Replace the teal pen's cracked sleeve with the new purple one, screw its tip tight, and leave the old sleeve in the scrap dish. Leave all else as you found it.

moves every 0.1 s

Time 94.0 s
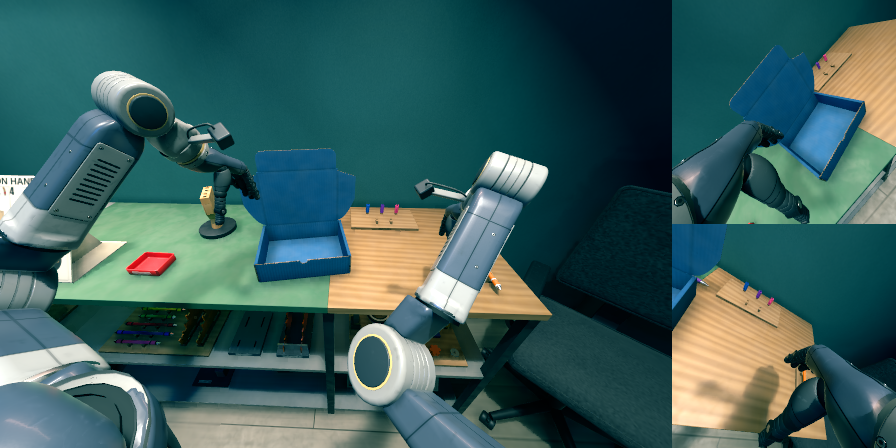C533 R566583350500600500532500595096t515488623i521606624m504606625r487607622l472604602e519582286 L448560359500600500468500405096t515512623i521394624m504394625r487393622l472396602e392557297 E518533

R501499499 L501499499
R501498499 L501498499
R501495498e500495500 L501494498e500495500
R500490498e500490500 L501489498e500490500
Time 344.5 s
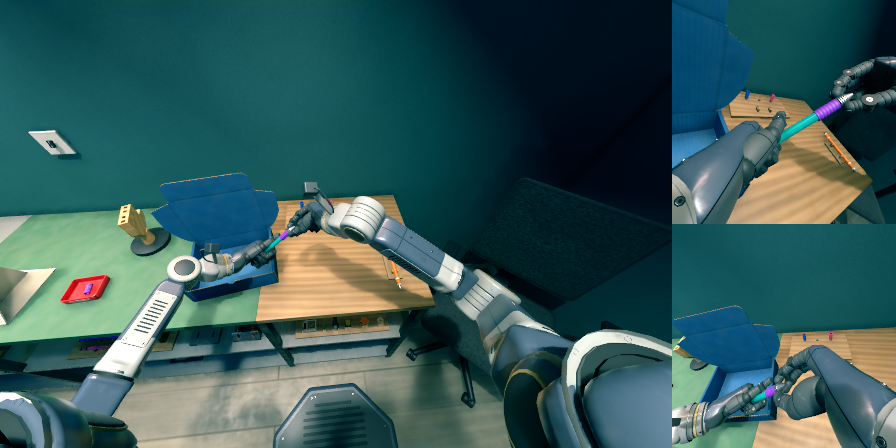C548 R473611344426567493509521597005t515537624i524560625m506554624r490542556l478542551e576610296 L461641339587548487489493401000t554400578i523454556m506457552r488459546l471462549e399618243 E495548

R500499500463535495500 Lt501501500i500499500m500499501r500499502l500499501
R500499499462534495500t503512496 Lt504502501
R500498499462534496500m500498499e461477523 Lt507503502
R500498499464533496500 Lt507503502i500499500l500499501
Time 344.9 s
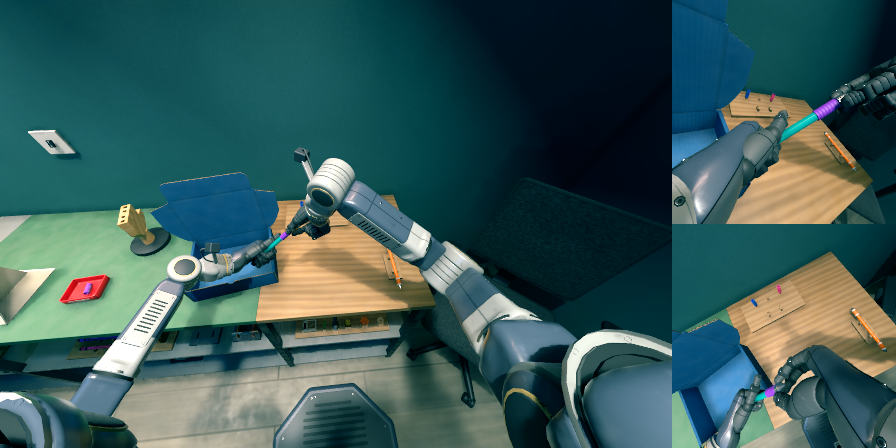C548 R473611345426567494550561562005t515537624i524560625m506553624r490542556l478542551e560601307 L462641339587548487489493401000t558401578i523454557m506457553r488459548l471462550e399618243 E495548

R500498499469527496500 Li500499498m499497500r500498497l500499497
R501499499476520497500 Lt504502501
R501499499487511498500
hold
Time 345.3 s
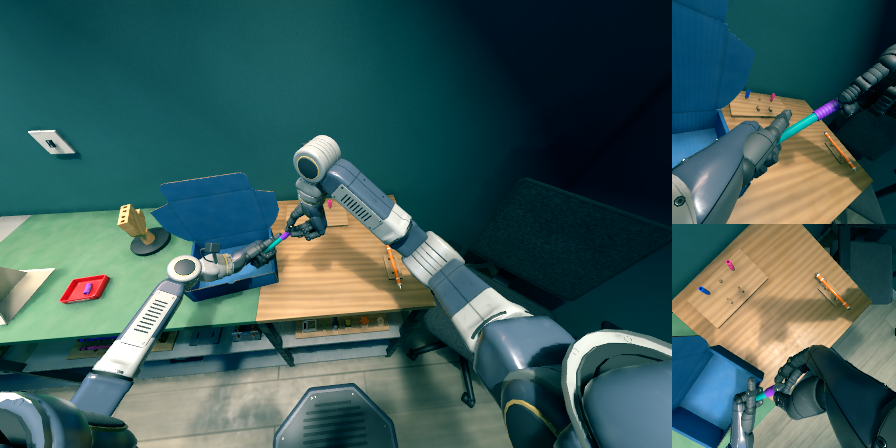C548 R473611345427568493566573519005t515537624i524560625m506553624r490542556l478542551e550597311 L462641339587548487489493401000t563403580i523454556m505456552r488458546l472462548e399618242 E495548

Lt501501500
hold
R501499499m500499500
hold
Rt501505499i499496499
R501499500t500499500i500501500m500500499
R501499500501499501500t500498500i500502500m500501500
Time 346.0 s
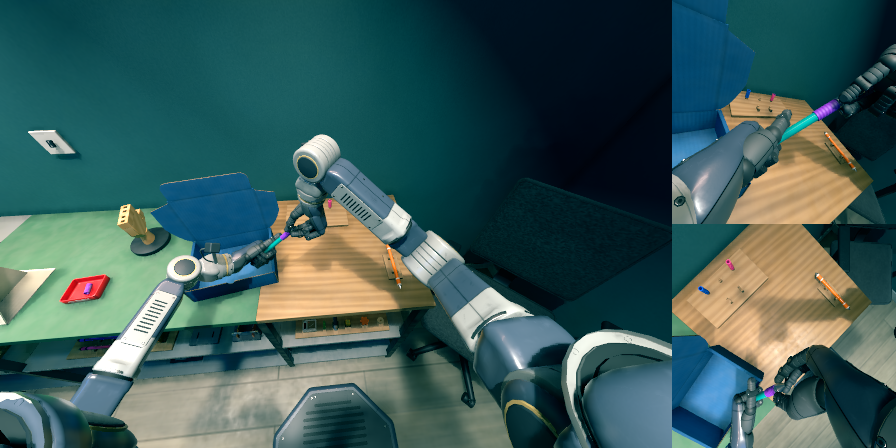C548 R473611345427568493566573519007t514536624i524561626m506554624r490542556l478542551e550597311 L462641339587548487489493401000t563404579i523454556m505457552r488458546l472462548e399618242 E495548

R501499500501498501500t500497500i500503500m500503500
R501499500507493501500t500497500i500504500m500504500
R501499499516486502500t500497500m500504500e515503498
R501500498525478503500i500501500m500503500
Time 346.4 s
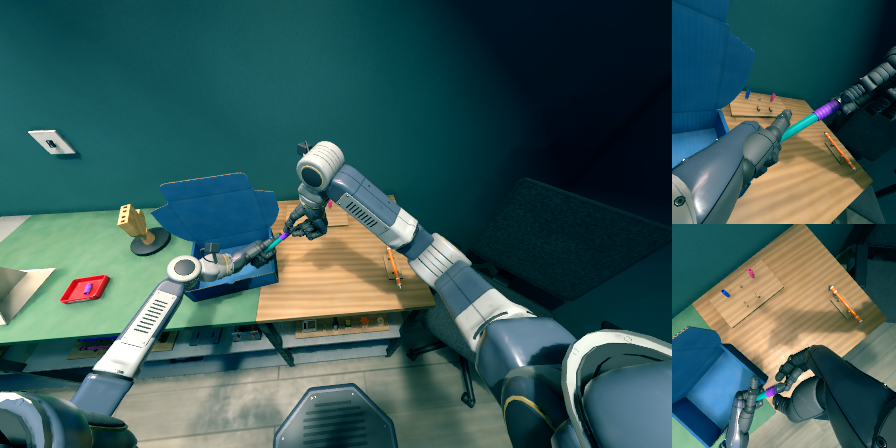C548 R473611345427567493559569542015t514532624i524565626m506558624r490542556l478542551e553598310 L462641339587548487489493401000t564404579i523454556m505457552r488458546l472462548e399618242 E495548

R502500499532470504500i500499500
R502500498536466504500i500498500e536518483
R501499498537466504500
R501499498537466505500e538521472 Lm500498500r500499500
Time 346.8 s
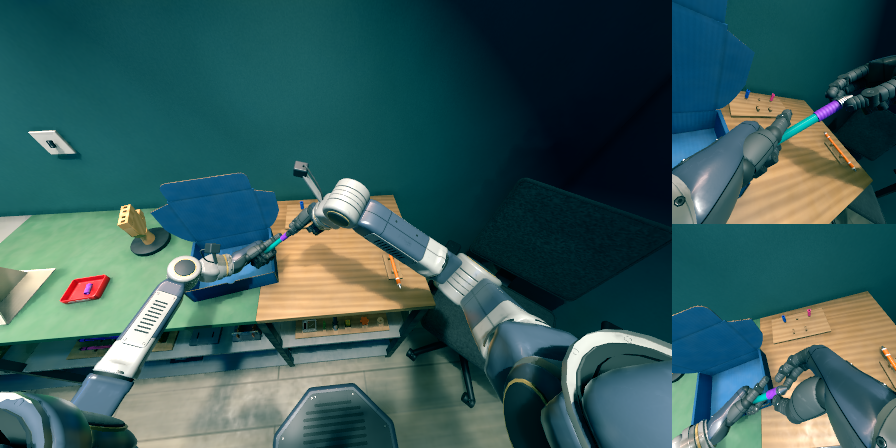C548 R473611345427568492520532592015t514532624i524563626m506560625r490542556l478542551e568605303 L462641339587549487489493401000t564404579i523454556m505457552r488458546l472462548e399618242 E495548

R501500499537466505500m500499500
R501500499536467505500e534513471
R501500498535468504500t501499500m500502500r500499502l500499502
R501500499530472504500m500503500
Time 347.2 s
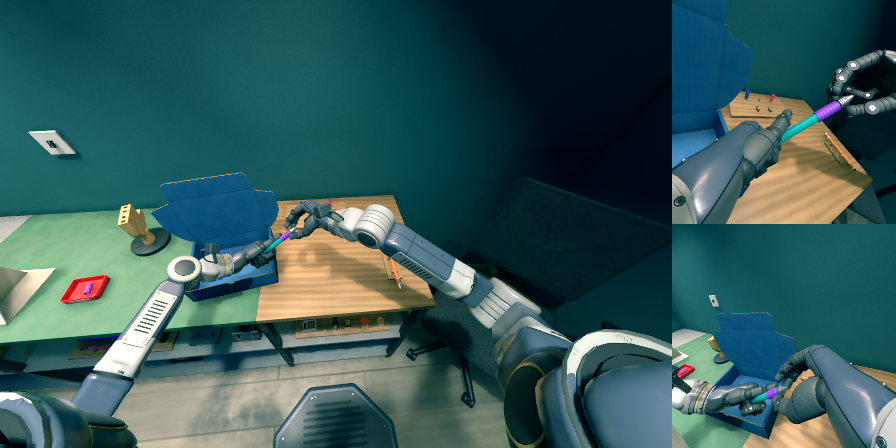C548 R473611344427568492471479593015t515531624i524563626m506560625r490542557l478542552e583611291 L461641339586549487489493401000t564404579i523454556m505457551r488459546l472462548e399618243 E495548

R501500500521480504500e525479503
R502500501515486503500r500500502l500500501e522471511
R501500500513488502500m500501500r500499504l500500502
R501500500513488502500t500499500r500499504l501498503
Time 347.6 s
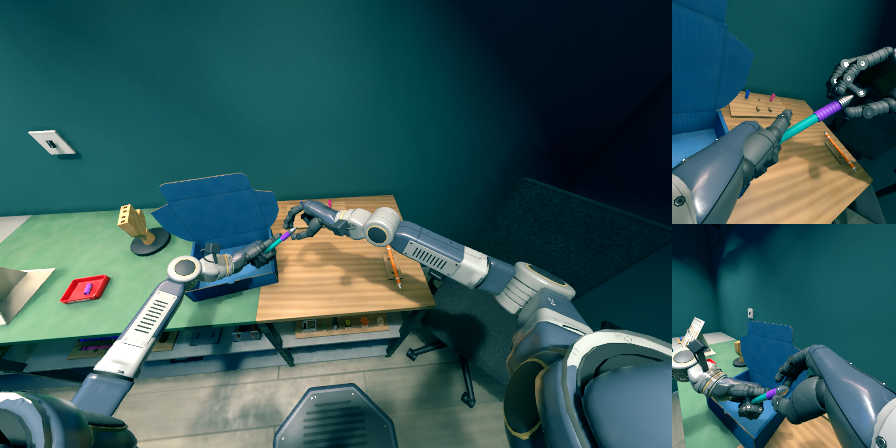C548 R473611344427568492452457577017t515531624i524563626m506563625r490541561l478541554e592600294 L462641339586549487489493401000t564404579i523454556m505457551r488459546l472462548e399618242 E495548

R501500500513488501500r500499504l501498503
R501499501515487501500m500501501r500500504l501499502e488525489
R500499499517485502500i499500500r500500502l500500502
R500499498518483503500r500500502
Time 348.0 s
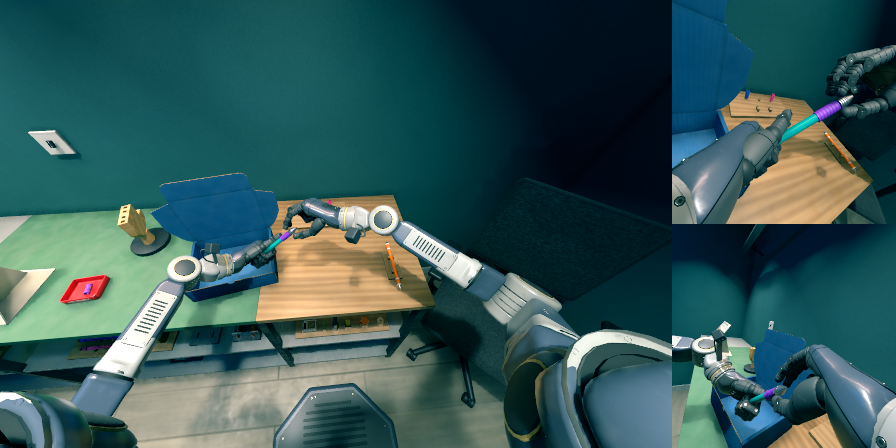C548 R473611345427568493441443557018t515530624i524563626m506564625r490540564l478540557e589606291 L461641339586549487489493401000t564404579i523454556m505457551r488459546l472462548e399618242 E495548

R500499498518483503500l500500502
R500500499523479503500
R501500499531473503500r500500501e476499516
R501500499535468504500
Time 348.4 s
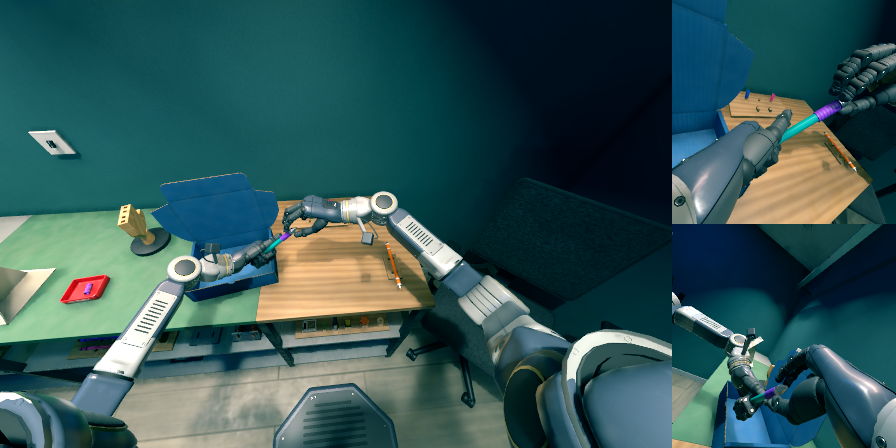C548 R473612345427568493432427502018t515530624i523563626m506564626r490540566l478540559e579611293 L462641339586549487489493401000t564404579i523454556m505457551r488459546l472462548e399618242 E495548

R500499500537466504500
R500499500538466504500
R500499499538466504500e470465535
R500499498537465504500
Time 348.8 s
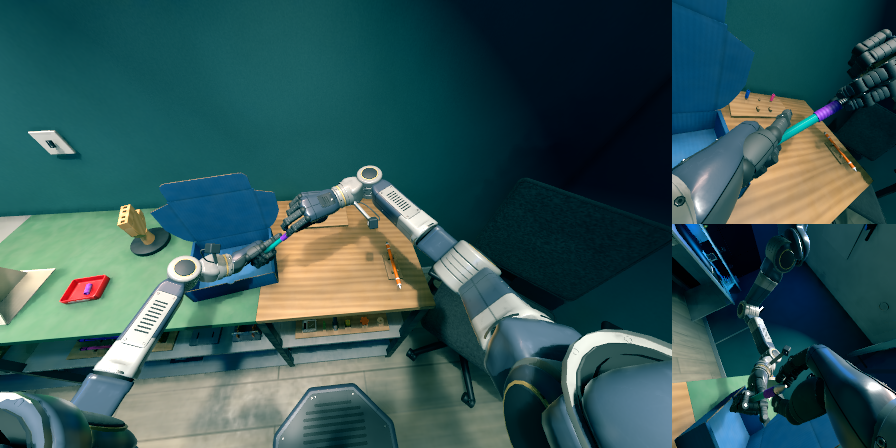C548 R473611345426567493455443431018t515530624i523563626m506564626r490540566l478540559e567600307 L462641338586549487489493401000t564404579i523454556m505457551r488459546l472462548e399618242 E495548

R500499499538465503500
R500499499538466503500e470461521
R501499499538466503500
R501499499534469503500
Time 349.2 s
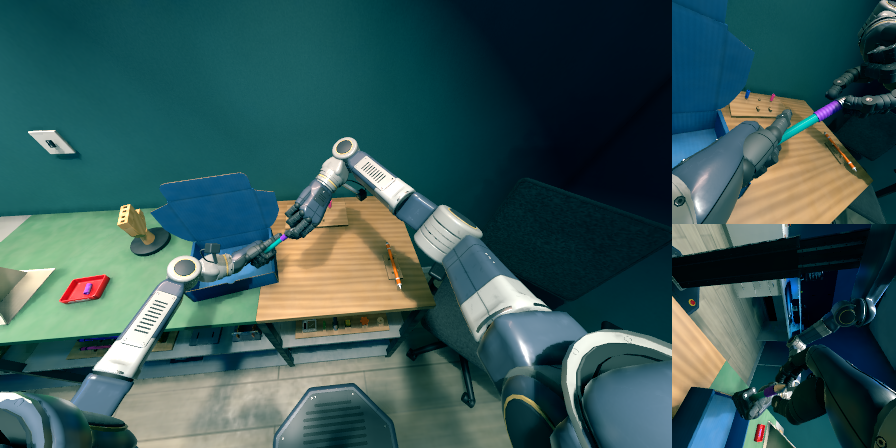C548 R473611345426567493503493400018t515530624i523563626m506564626r490540566l478540559e555584316 L462641338586549487489493401000t564404579i523454556m505457551r488459546l472462548e399618242 E495548

R501499498528474503500
R501499499519483502500
R501499499508493500500
hold
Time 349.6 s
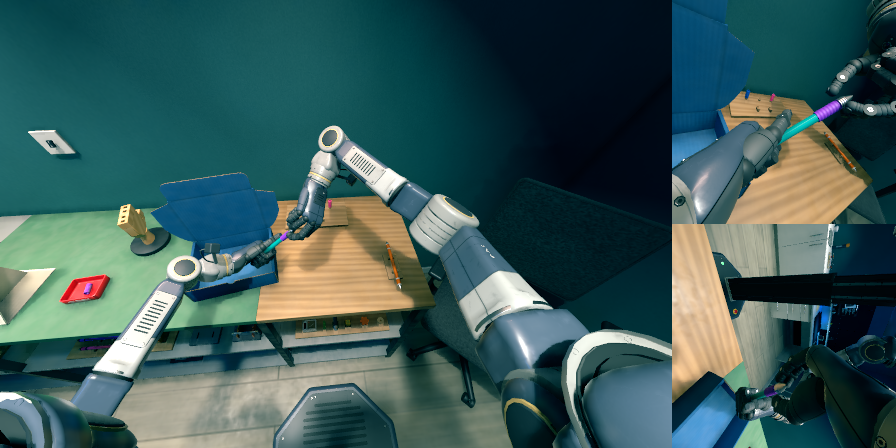C548 R473611345427568493524516404018t515530624i523563626m506564626r490540566l478540559e551579318 L462641338586549487489493401000t564404579i523454556m505457551r488459546l472462548e399618242 E495548

R501500499500500500500
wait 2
Rt500504501i500495500m500494500
R502500498499501500500
Rt500505500i500494500m500494500e501497501
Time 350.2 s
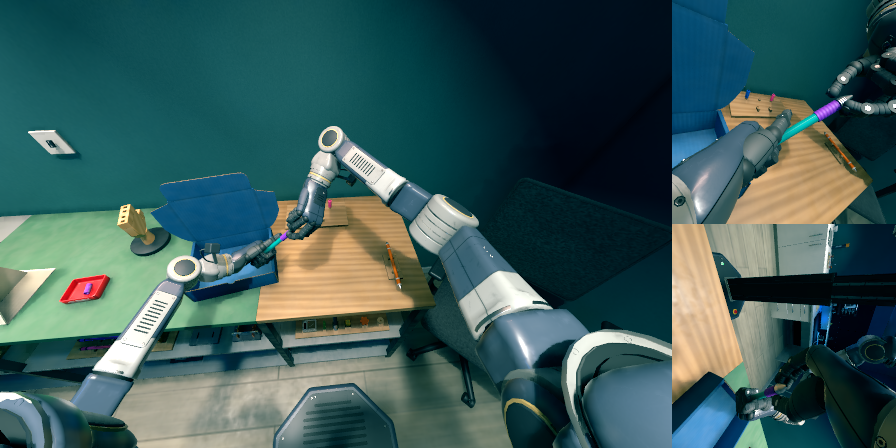C548 R473611345427568493523515404012t515533625i524560626m506559626r490540566l478540559e551579318 L462641338586549487489493401000t564404579i523454556m505457552r488459546l472462548e399618242 E495548

R501499499499501500500t500506499i500500499m500494499 Li500499500m500499501r500500502l500499501
Rt500503499m500494499
R501499499498503500500t500504499i500496499m500498499
R501500499490510499500t500508497i499492498m500498498r500500498l501500499 Li500499500l500499501
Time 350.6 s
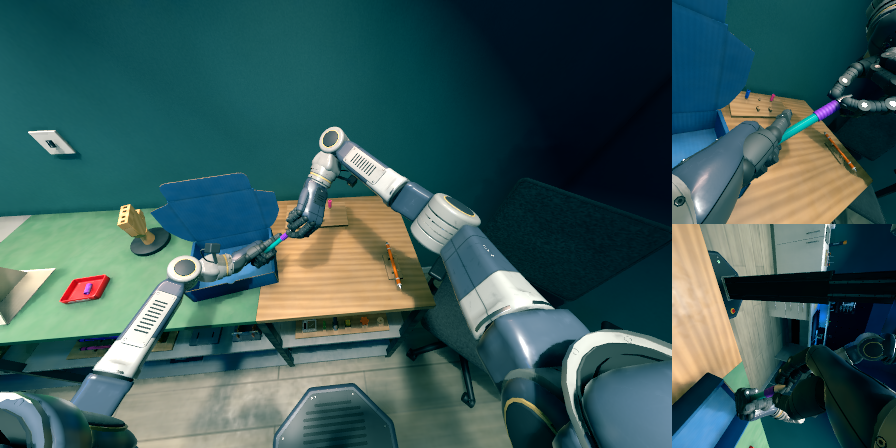C548 R473611345427568493521513403008t515535625i524560625m506556626r490540566l478540559e552578318 L462641338587549487489493401000t564404579i523454557m505457552r488459548l472461549e399618242 E495548

R502500499481518498500t501510497i499492498m500497498r500500497l501500497 Li500499498m500497500r499498498l500499498
R502500499472526497500
R502500499466531497500r500500497e519527489 Lm500498500
R502500498464534497500t502510497m499496498r500500497l500500498 Li500499500m500499501r500499502l500499501
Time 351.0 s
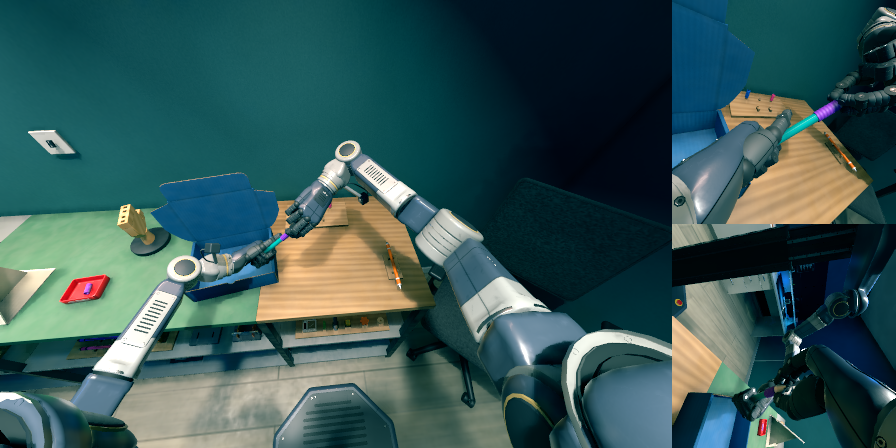C548 R473611345427568493484473405007t514536624i524558625m507556625r490540563l479540556e557587315 L462641338586549487489493401000t564404579i523454556m505457552r487459547l472462548e399618242 E495548

R502500498463534496500t503511496i498493498m499495497l501501498
R501499498463534497500t503513496i498492498m499494497r500500497l501501498e530536475 Li501499499m500498500r500499499l499499499
R501499498463534497500m500495498l500501498 Lm500498500
R501500498463534496500r500501497l500500498
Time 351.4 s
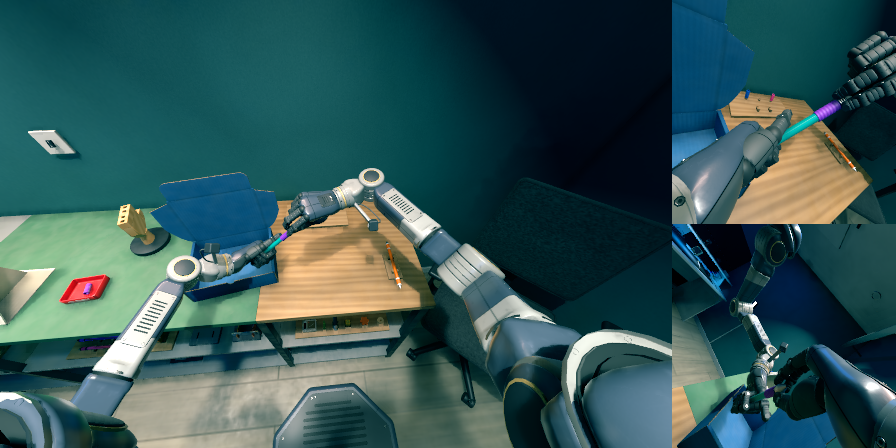C548 R473611345427568493442433454006t515536624i524558626m506555625r490540560l479541554e570603304 L461641338586549487489493401000t564404579i523454556m505457552r488459547l471461549e399618242 E495548

R501500498463534496500l500500498e527526466 Li500499499
R501499498464533497500
R500499498466532497500r500501498l500501499 Li500500501m500499501r500499501l500499501
R500499498473526497500e524497489 Lr500500502
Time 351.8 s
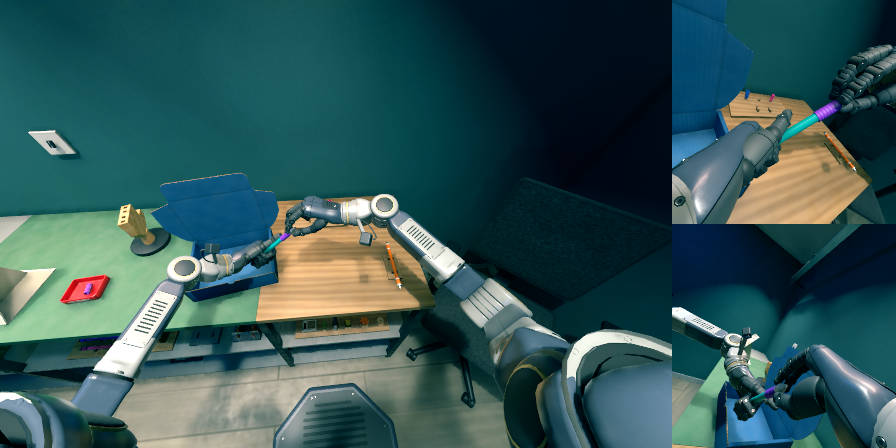C548 R473612345427568493433431527006t515536624i524558626m506555625r490541557l479541552e581612290 L461641339587549487489493401000t564404579i523454556m506457552r488459547l471462549e399618242 E495548

R500499499481519498500e524483502
R500500500484515498500r499501499 Ll500499501
R501500499484514498500 Lr500499501
R501500499485514498500 Lm500499501r500500502l500499501
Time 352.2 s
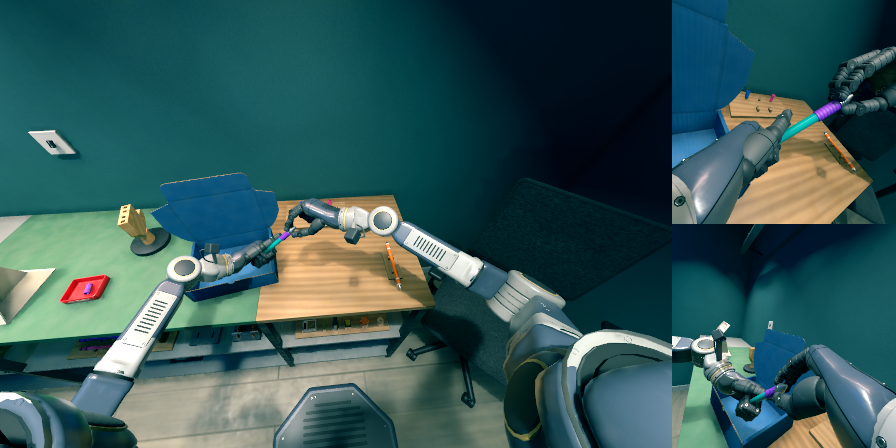C548 R473612345427568493443445561006t515536624i524558626m506555625r490542556l478542551e591603292 L461641339587548487489494401000t564404579i523454557m506457552r488459549l471461551e399618242 E495548

R500499498487513499500e514459519 Li500499498m500498500r500498497l500500497
R500499498488511499500
R499499498488510499500
R499499499489510499500 Li500499500m500499501r500500502l500499501
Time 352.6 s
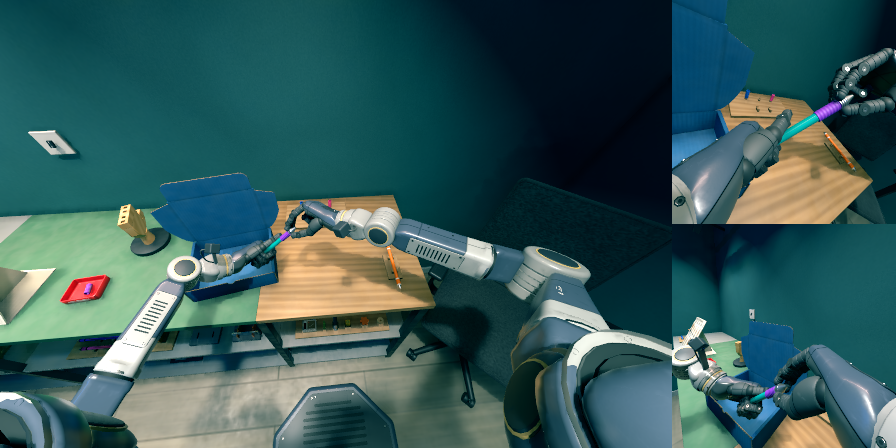C548 R473612345427568493453457577006t515536624i524558626m506555625r490542556l478542551e594594297 L461641339587548487489493401000t564404579i523454556m506457552r488459547l472462549e399618242 E495548

R500499499489510499500
R500499499489510499500
R500499499486513498500 Li500500501m499499502r500500502l500499501
R500500499475523497500e474520501 Ll500499501
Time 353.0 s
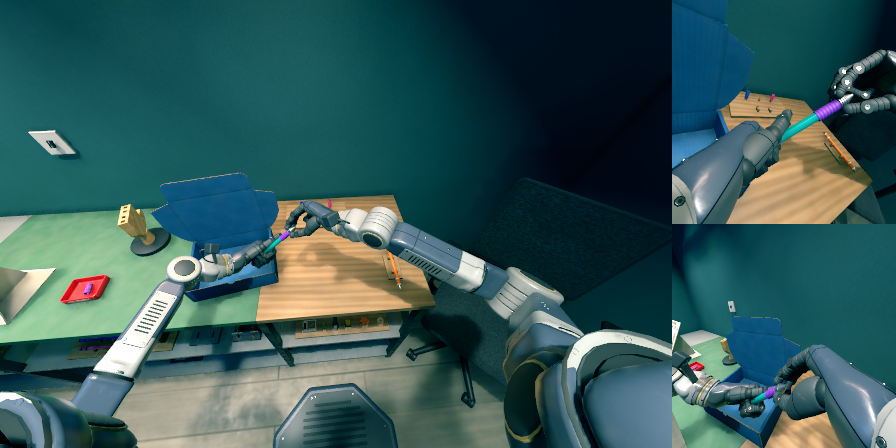C548 R473611345427568493468476592006t515536624i524558626m506555625r490542556l478542551e588605293 L461641339587548487489494401000t564404579i523454557m505457553r488459549l472461551e399618242 E495548

R500500499466531496500t503513496i498491497m500496499r500501500l500500499
R500499499463534496500e463497523 Li500499498m500498499r500498496l500500496
R500499499463535496500
R500499500463535495500
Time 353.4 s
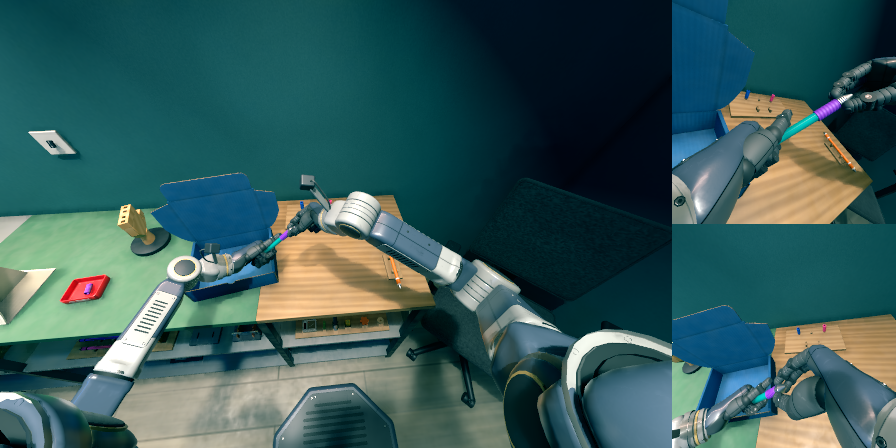C548 R473611345426567493517529594006t515536624i524558626m506555625r490543556l478542551e573606301 L462641339587548487489493401000t564404579i523454557m505457552r488459547l472462549e399618242 E495548

R499499499462534495500e460477528 Li500499500m500499501r500500502l500499501
R499499499462534495500 Ll500499501
R500498499464532496500 Ll500499501
R500498498470527497500 Ll500499501
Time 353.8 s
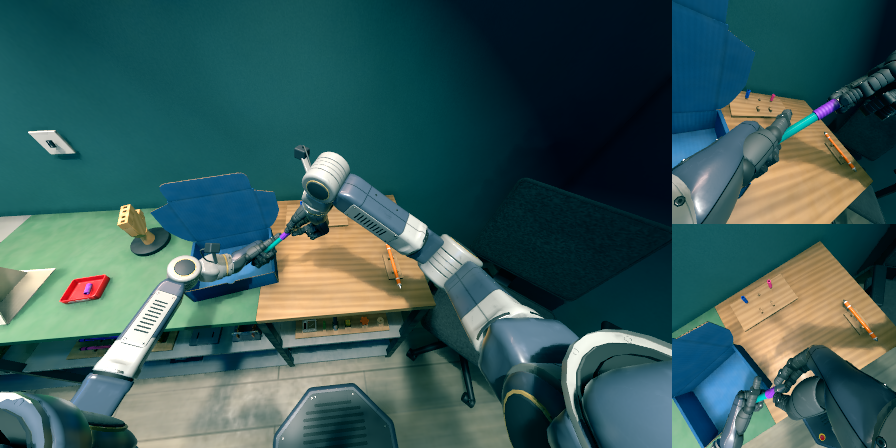C548 R473611345426567494558568545006t515536624i524558626m506555625r490543556l478542550e557598310 L462641339587548487489493401000t564404579i523454557m505457553r488459549l472462550e399618242 E495548

R500499498478519497500 Li500499498m500497500r499498497l500499497
R500499498488510499500
hold
R501499499
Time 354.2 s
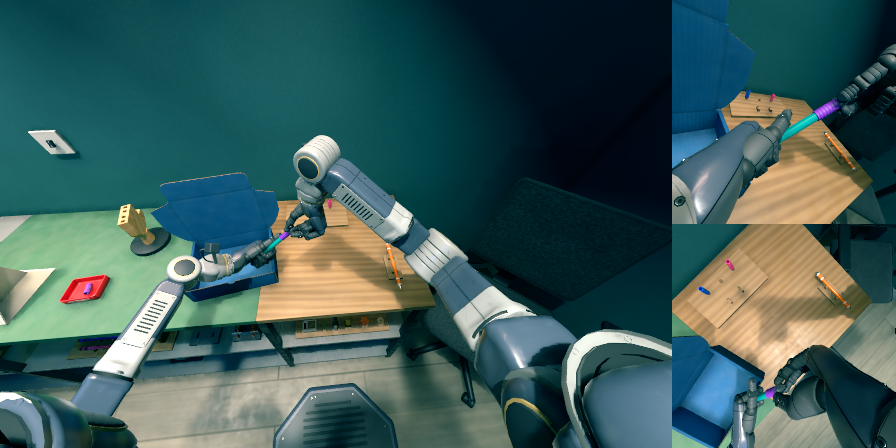C548 R473611345426567494566573518006t515536624i524558626m506555625r490543556l478542550e551596311 L462641339587548487489493401000t564404579i523454556m505457552r488459546l472462548e399618242 E495548

R501499499500499500500
hold
Rt502508498i499494498m500498499
R500499500t500502500i500499500m500499500
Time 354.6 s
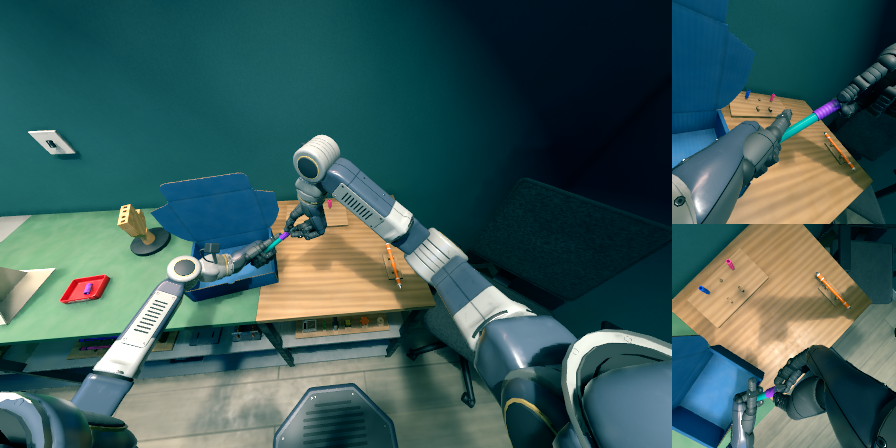C548 R473611345427568493566573519006t515536624i524558626m506555625r490543556l478542550e551595312 L462641339587548487489493401000t564404579i523454556m505457552r487459546l472462548e399618242 E495548

R500499500501499500500t500499500i500501500m500501500
Rt500498500i500503500m500503500
R501499499504496501500t500497500i499503500m500504500
R501499499512489502500t500495500i500505500m500507500r500500501l500500501e512502499
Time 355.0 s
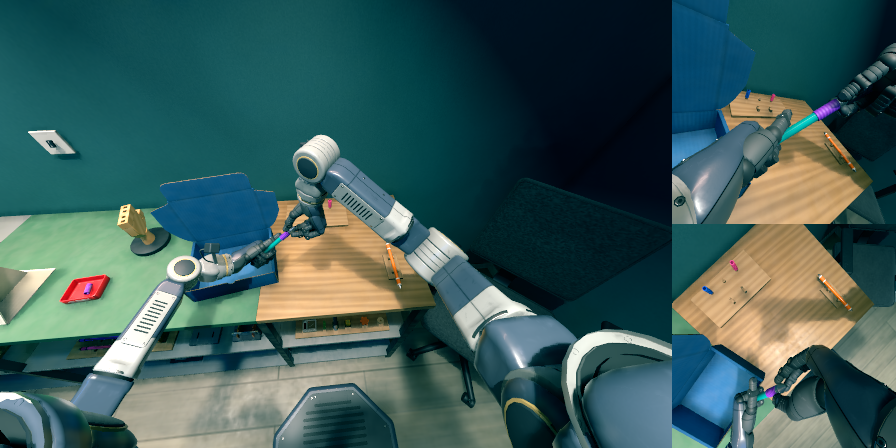C548 R473611345427568493565573523012t515533625i524561626m506558626r490543556l478542550e552595312 L461641339587548487489493401000t564404579i523454556m505457552r487459546l472462548e399618242 E495548

R502500499521481502500t500497499i500504499m500507499r500498503l500499503
R502500499530473503500i500502499m500506499r500497504l501497504
R501499498535467504500m500502500r500499505l500499504e535516486 Lm500498500
R502499498537466505500i500499500m500499500r500499503l501500503
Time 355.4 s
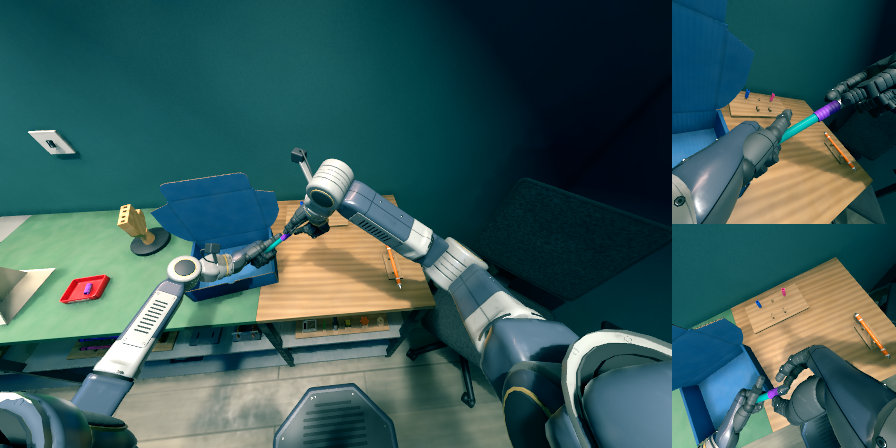C548 R473611345427568493543554573020t515530624i524564625m506566625r490541560l478539554e563600308 L462641338586549487489493401000t564404579i523454556m505457552r487459546l472462548e399618242 E495548

R502500499537466505500r500500502l501500502e540520475
R501500499537466504500t500500501r500500502l501500502
R501500499537466504500r500500502e536514471
R501500498536466505500r500500502l500500502
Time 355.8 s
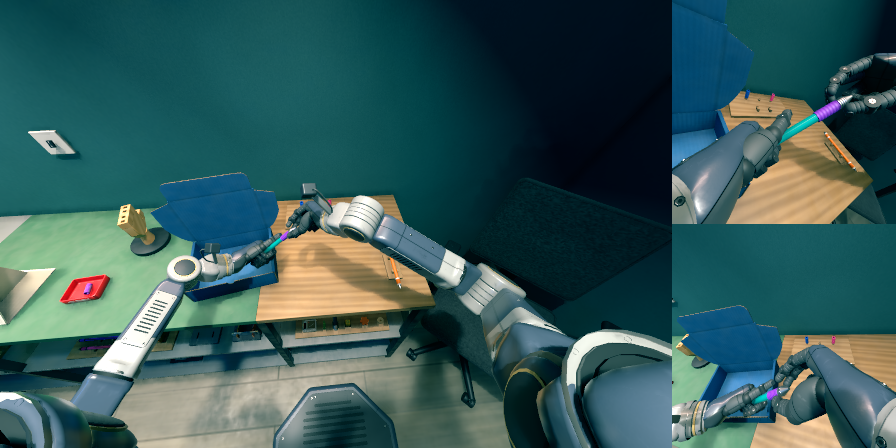C548 R473611345427568493493503600019t515530624i524563625m506564625r490541563l479540557e580608296 L462641339586549487489493401000t564404579i523454556m506457552r487459546l472462548e399618242 E495548

R501500499533469505500r500500502e534490488
R502500500524478504500r500500502l500500502
R502500501516486503500
R501500500513488502500
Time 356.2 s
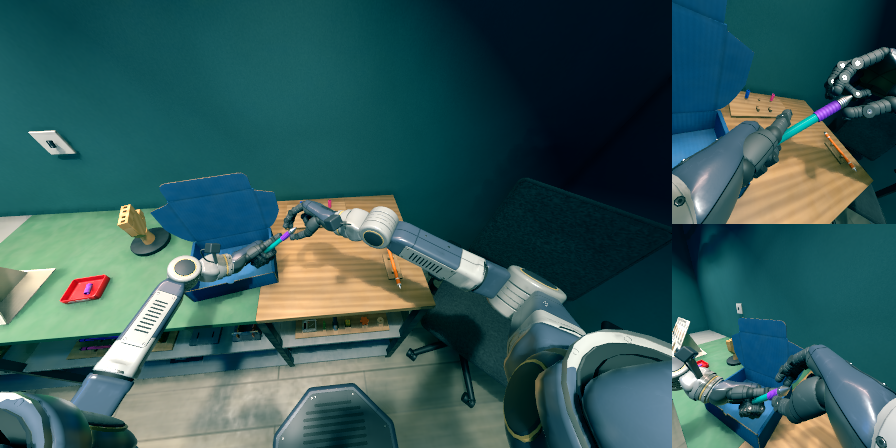C548 R473611345427568493459465584018t515530625i524563625m506564625r490540566l478540559e591602294 L461641339586549487489493401000t564404579i523454556m506457552r487459546l472462548e399618242 E495548

R502500500512488501500e510477509
R502500501512489501500e503494502
R501499500513489502500
R500499499515486502500
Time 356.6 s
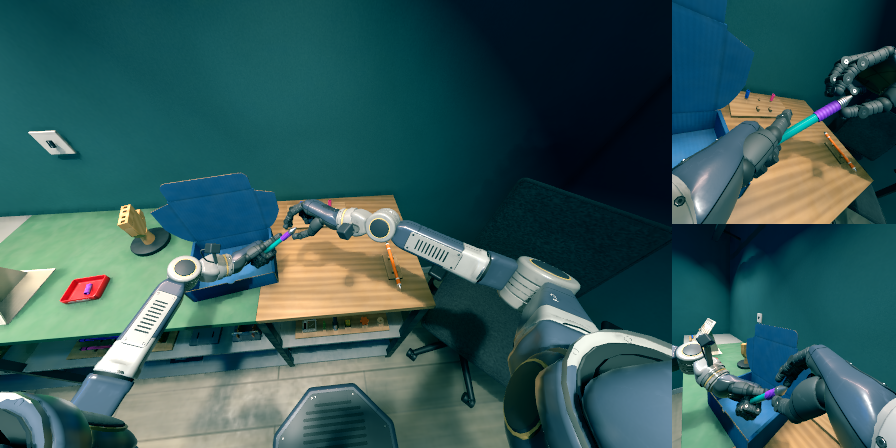C548 R473612345427568493447450568018t515530625i524563625m506564625r490540566l478540559e593599295 L462641339586549487489493401000t564404579i523454556m506457552r487459546l472462548e399618242 E495548

R500499499517484502500
R499499498518484502500
R500499499518484502500e475523494
R501500499523478503500
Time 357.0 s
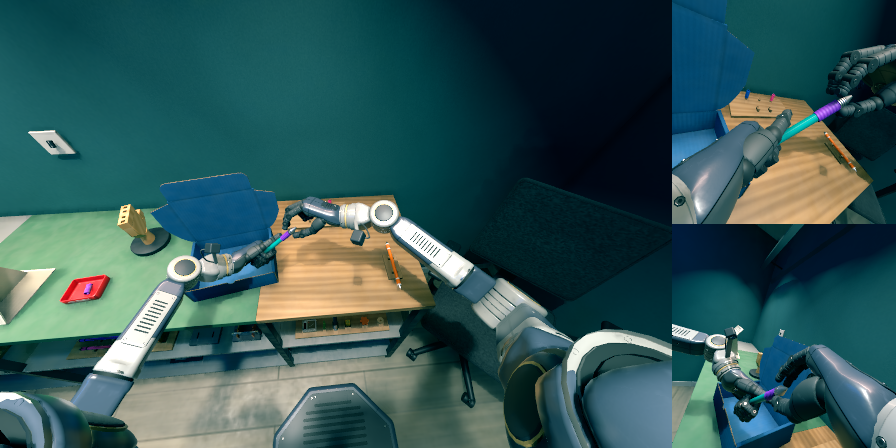C548 R473611345427568493435434538019t515530625i524563625m506564625r490540566l478540559e583611290 L461641339586549487489493401000t564404579i523454556m506457552r487459546l472462548e399618242 E495548

R501500499531471504500
R500499499536468504500
R500499499537466504500
R500499499537465504500
